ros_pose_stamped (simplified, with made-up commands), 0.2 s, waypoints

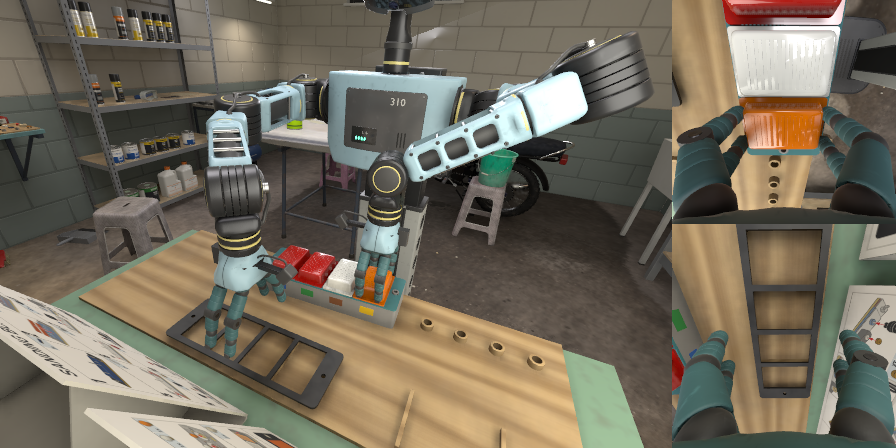R 583 -48 84, 0 0 -100, 100 1 0, 112, tips 19 -66 131, 19 66 131, -19 66 131, -19 -66 131. L 378 102 76, 0 0 -100, -100 -6 0, 77, tips 19 45 131, 19 -48 132, -19 -47 131, -19 46 131. Base. Camera 878 236 464, -81 -37 -47, -43 90 4
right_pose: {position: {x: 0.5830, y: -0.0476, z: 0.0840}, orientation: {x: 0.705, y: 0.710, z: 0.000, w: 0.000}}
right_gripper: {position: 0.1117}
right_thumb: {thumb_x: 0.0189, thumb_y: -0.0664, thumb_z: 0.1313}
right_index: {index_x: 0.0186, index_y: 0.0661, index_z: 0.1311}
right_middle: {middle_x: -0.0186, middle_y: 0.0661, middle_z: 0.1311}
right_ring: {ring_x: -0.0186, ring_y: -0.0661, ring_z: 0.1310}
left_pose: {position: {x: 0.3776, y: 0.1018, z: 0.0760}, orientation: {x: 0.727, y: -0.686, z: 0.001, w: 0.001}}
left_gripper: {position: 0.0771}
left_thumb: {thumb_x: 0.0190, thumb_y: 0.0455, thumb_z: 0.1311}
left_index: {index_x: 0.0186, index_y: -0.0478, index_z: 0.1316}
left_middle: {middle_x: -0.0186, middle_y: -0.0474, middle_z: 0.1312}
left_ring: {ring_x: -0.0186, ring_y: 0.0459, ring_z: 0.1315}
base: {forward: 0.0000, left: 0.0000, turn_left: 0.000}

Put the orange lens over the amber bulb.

right_pose: {position: {x: 0.5829, y: -0.0473, z: 0.0841}, orientation: {x: 0.705, y: 0.709, z: 0.000, w: 0.000}}
right_index: {index_x: 0.0186, index_y: 0.0657, index_z: 0.1312}
right_middle: {middle_x: -0.0186, middle_y: 0.0656, middle_z: 0.1311}
right_ring: {ring_x: -0.0186, ring_y: -0.0655, ring_z: 0.1310}
left_pose: {position: {x: 0.3771, y: 0.1015, z: 0.0744}, orientation: {x: 0.727, y: -0.686, z: 0.001, w: -0.002}}
left_gripper: {position: 0.0618}
left_thumb: {thumb_x: 0.0190, thumb_y: 0.0393, thumb_z: 0.1312}
left_index: {index_x: 0.0186, index_y: -0.0387, index_z: 0.1323}
left_middle: {middle_x: -0.0186, middle_y: -0.0373, middle_z: 0.1313}
left_ring: {ring_x: -0.0186, ring_y: 0.0367, ring_z: 0.1316}
base: {forward: -0.0001, left: 0.0000, turn_left: 0.000}
